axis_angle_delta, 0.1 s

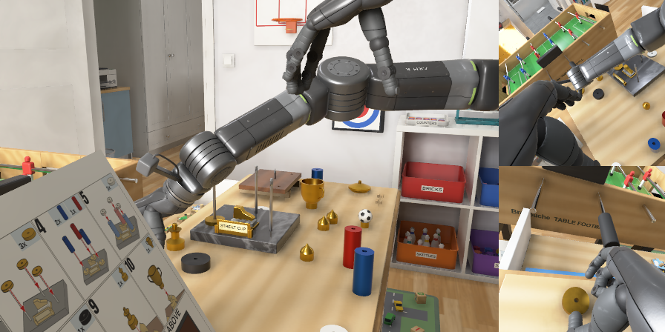R 761 -120 774, 23 24 -94, 73 -69 0, 32, tips 16 15 108, 16 79 109, 6 44 74, -10 40 66, -22 39 59. L 449 26 1081, -9 -11 -99, -82 58 0, 96, tips 15 12 123, 21 -106 124, 4 -106 125, -13 -107 122, -28 -104 102. Base. Camera 596 604 1125, -4 -97 -25, -100 5 0

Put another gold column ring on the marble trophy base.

right position: 0.1 0.1 -1.3; rotation: 0.68 0.20 0.70 0.3; gripper: 2.9; thumb: 0.0 0.4 0.0; index: 0.0 -0.4 0.0; middle: 0.0 0.0 -0.1; ring: 0.0 0.0 0.0; little: 0.0 0.0 0.0
left position: 0.0 0.0 0.0; rotation: 1.00 -0.01 -0.04 0.1
base: 0.0 0.0 0.0
